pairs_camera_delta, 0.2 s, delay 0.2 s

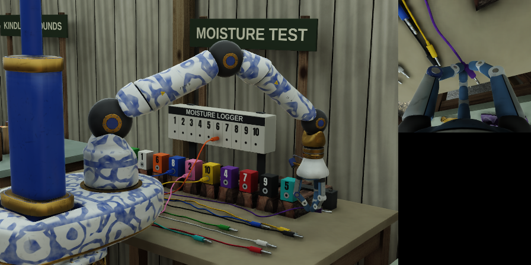R 325 216 1704, 0 98 17, 100 0 1, 7, tips 0 -9 145, 14 9 147, -9 2 143. Base. Camera 1364, 1 -98 -18

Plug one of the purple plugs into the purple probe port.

position x=-77 y=-33 z=+25 rotation rx=+0.2 ry=-18.1 rz=-3.0 grip=-7 thumb thumb_x=+0 thumb_y=+7 thumb_z=-4 index index_x=-14 index_y=-9 index_z=-8 middle middle_x=+9 middle_y=-2 middle_z=-4 | base forward=+0 left=+0 turn_left=+0.0
